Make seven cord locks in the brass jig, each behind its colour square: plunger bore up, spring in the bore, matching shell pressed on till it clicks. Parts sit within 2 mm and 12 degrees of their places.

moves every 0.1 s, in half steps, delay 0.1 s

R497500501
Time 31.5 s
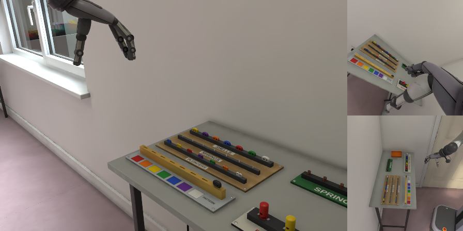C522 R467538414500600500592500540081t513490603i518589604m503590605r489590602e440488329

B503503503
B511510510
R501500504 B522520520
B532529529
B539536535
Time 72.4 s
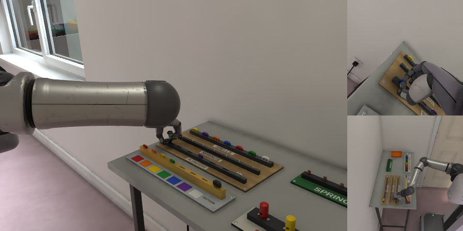C522 R494621486508599506582490557000t514532590i516545591m505537559r492534553e491557400

Ri500498500
Rt501502500r500501498
hold
R498494499
R498486499
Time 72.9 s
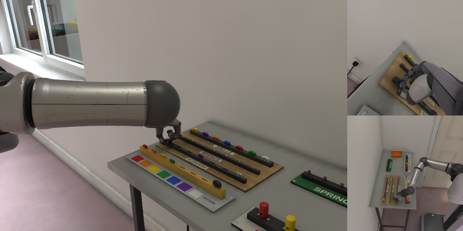C522 R494621486508599506582490557000t515532590i516545592m505537557r492535551e491557400

R498472496
R499462490
R505462473
R509472451
R514484424
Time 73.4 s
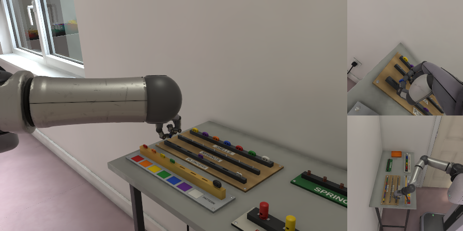C522 R495614482508599506582490557000t515532590i516545592m505537557r492535551e492553395

R518492403e508492397
R521496391e501496385
R521498386
R520500385
R520500388
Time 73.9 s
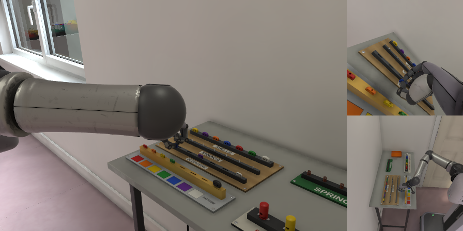C522 R500614456508599506582490557000t515532590i516545592m505537557r492535551e492551371

R518502403
R514506421
R508510449
R504512472
R502510489
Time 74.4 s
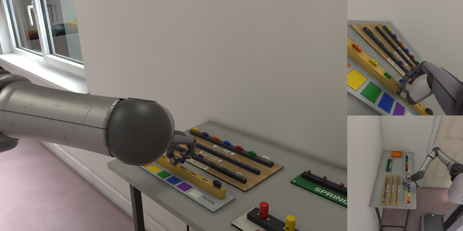C522 R503615443508599506582490557000t515532590i516545592m505537557r492535551e488550355

hold
hold
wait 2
R497504501
R499508502
R499510502
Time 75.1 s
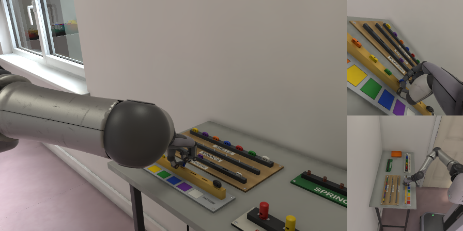C522 R503616443508599506582490557000t515532590i516545592m505537557r492535551e487551355

R499508502
hold
hold
R500500500
hold
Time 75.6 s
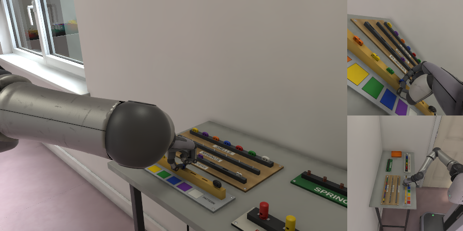C522 R503618443508600506582490557000t515532590i516545592m505537557r492535551e488551355

hold
hold
hold
hold
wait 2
Rt500501500i500499500
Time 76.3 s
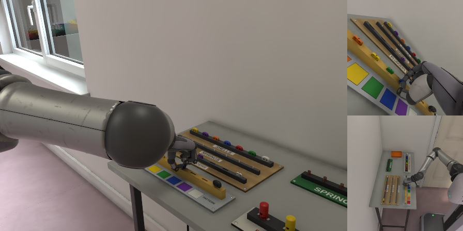C522 R503618442508599506582490557000t515532590i516545592m505537557r492535551e488551355

Rt500498500i500502500
Rt500497500i500503500
Rt500495500i499505500
hold
hold
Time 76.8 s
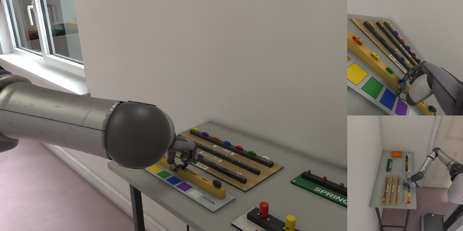C522 R503618442508599506582490557003t515528590i515549592m505537557r492535551e488551355

Rt500498500
R499496502
R499492502
R501484503t500501500i500501499m500500501r500500501
R501480506t500502500m500500503r500499503
R508482514i500501500m500500504r500499504e503500507
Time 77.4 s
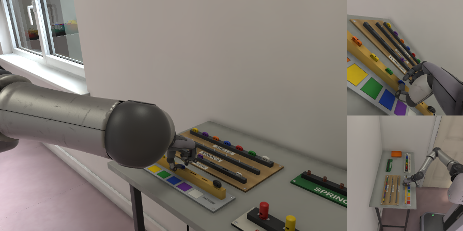C522 R503616443508599506582490557004t515527590i515550591m505536558r492535552e487551355

R518490528m500500502e509504520
R534496547m500500502r500500502
R548498567m500500502
R551500574r500500501
R545504568
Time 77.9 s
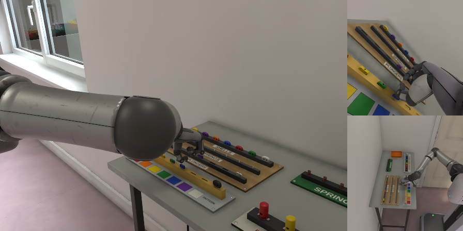C522 R510615451508600506582490557003t515528590i515551592m505536562r492534555e491551365

R533508549
R520512532
R511512516
hold
hold
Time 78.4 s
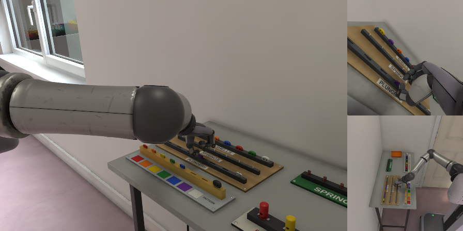C522 R516617460508600506582490557003t515528590i515551592m505536562r492534555e493551372

hold
hold
hold
R497510501
R497518501
R497520501
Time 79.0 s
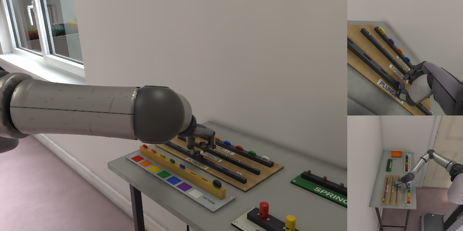C522 R516619460508600506582490557003t515528590i515551592m505536562r492534555e493552373

R500514500
hold
hold
R497500501
Rt500503501i501495500
Rt500504501
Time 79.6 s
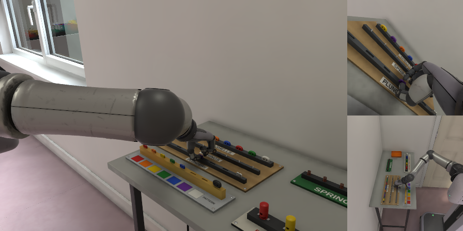C522 R516621460508599506582490557003t515528590i515550592m505536562r492534555e493553373

Rt500504500i501495500
Rt500504500i500495499
hold
Rt500500499i500499499
Rt500501498i500498498m500500498r500500498
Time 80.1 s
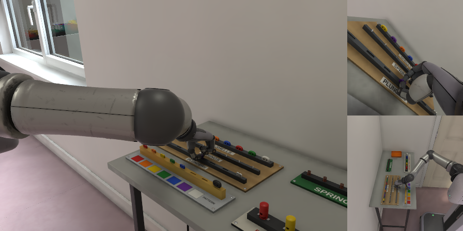C522 R516621460508599506582490557000t515531591i516545592m505536562r492534555e493553373

Rm500500497
Rt500503499i500497499r500500497
Rm500500497
Rr500500498
Rm500500498r500501498
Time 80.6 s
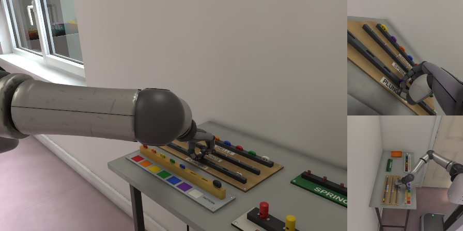C522 R516621460508599506582490557000t514532590i516544592m506536558r492534552e493553373

hold
hold
R499492502
R497486501
R497472498e498496485
R495462490
